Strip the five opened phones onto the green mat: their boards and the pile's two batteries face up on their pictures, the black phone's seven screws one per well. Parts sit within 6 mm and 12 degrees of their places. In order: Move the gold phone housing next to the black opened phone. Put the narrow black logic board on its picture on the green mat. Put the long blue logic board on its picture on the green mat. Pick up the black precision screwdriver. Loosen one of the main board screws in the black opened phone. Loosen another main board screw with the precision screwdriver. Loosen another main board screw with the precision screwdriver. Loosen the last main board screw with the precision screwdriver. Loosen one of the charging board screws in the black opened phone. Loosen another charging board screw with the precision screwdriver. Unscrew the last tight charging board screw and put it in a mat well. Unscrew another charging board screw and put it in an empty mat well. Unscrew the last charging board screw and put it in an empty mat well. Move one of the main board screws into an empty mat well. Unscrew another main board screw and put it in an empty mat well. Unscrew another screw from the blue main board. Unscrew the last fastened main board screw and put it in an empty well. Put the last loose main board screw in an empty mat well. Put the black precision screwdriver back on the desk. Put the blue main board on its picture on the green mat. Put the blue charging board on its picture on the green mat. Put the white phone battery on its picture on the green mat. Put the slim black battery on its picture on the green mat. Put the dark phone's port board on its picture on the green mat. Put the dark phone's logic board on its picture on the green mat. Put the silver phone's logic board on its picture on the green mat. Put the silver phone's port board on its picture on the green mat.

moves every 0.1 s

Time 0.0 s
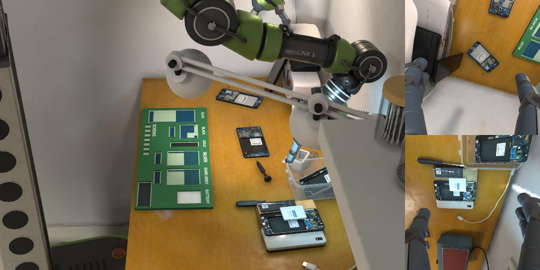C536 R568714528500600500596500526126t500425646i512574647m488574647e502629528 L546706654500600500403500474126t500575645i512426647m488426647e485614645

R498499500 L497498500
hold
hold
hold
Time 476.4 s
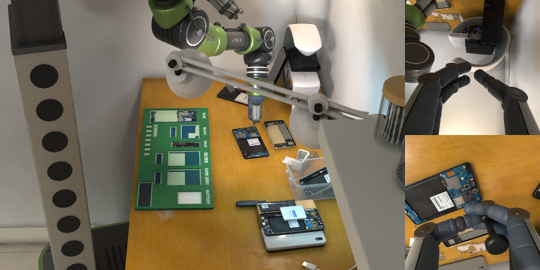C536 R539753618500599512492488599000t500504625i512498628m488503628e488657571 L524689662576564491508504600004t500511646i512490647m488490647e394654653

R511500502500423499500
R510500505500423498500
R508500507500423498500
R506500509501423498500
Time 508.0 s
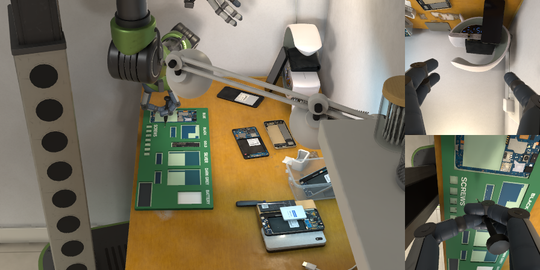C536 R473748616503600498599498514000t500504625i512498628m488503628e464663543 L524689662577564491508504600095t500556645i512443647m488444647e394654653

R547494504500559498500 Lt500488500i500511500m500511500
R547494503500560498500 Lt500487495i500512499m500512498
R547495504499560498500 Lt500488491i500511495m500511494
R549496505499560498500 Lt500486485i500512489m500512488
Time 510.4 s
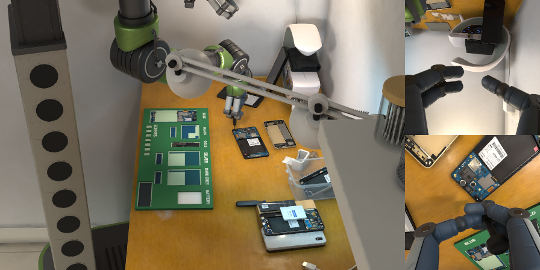C536 R526753622498600499457498410000t500504625i512498628m488503628e466663547 L524689662576564491508504600024t500521630i512480630m488480630e394654653

hold
hold
R500500499
R500498499
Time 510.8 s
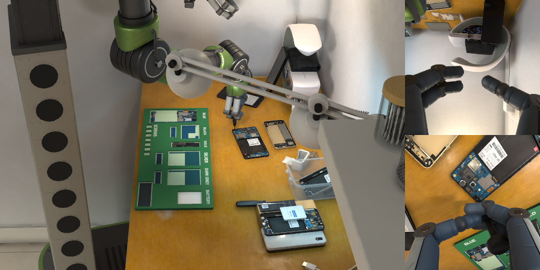C536 R526753622498600499457498410000t500504625i512498628m488503628e467663547 L524689662576564491508504600024t500521630i512480630m488480630e394654653

R500497500
R500497500
hold
hold
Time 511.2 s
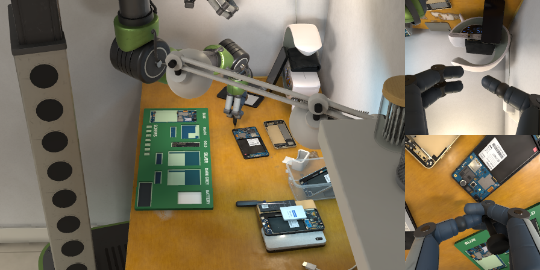C536 R526753622498600499457498410000t500504625i512498628m488503628e466663547 L524689662576564491508504600024t500521630i512480630m488480630e394654653

hold
hold
R499500500
R499502500
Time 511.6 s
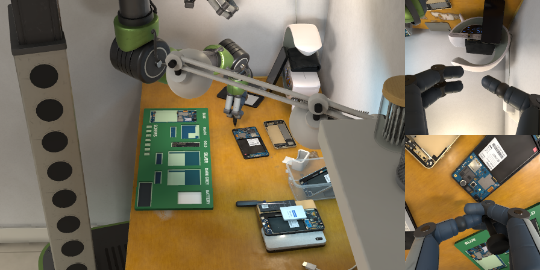C536 R526753622498600499457498410000t500504625i512498628m488503628e466663547 L524689662576564491508504600024t500521630i512480630m488480630e394654653

R499503500
R500503499
hold
hold
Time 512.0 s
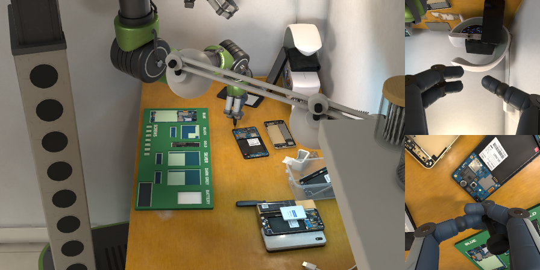C536 R526753622498600499457498410000t500504625i512498628m488503628e467663547 L524689662576564491508504600024t500521630i512480630m488480630e394654653

R499501499
hold
hold
R499499499
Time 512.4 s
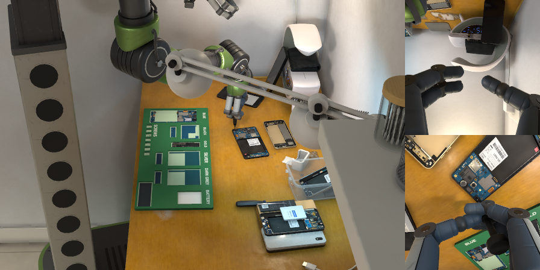C536 R526753622498600499457498410000t500504625i512498628m488503628e467663547 L524689662576564491508504600024t500521630i512480630m488480630e394654653

R499498499
R499497499
hold
hold
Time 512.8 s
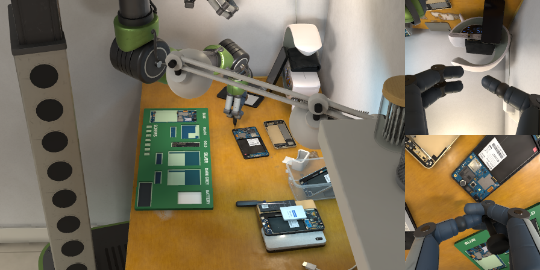C536 R526753622498600499457498410000t500504625i512498628m488503628e466663547 L524689662576564491508504600024t500521630i512480630m488480630e394654653

hold
hold
R498499496
R496498493
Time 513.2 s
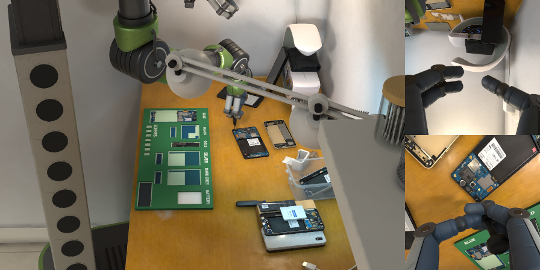C536 R526752621498600499457498410000t500504625i512498628m488503628e466663546 L524689662576564491508504600024t500521630i512480630m488480630e394654653

R496499493
hold
R498500498
hold
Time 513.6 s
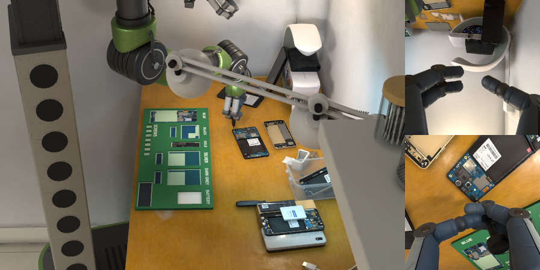C536 R525752620498600499457498410000t500504625i512498628m488503628e465663545 L524689662576564491508504600024t500521630i512480630m488480630e394654653

hold
hold
R501500500
R502501500
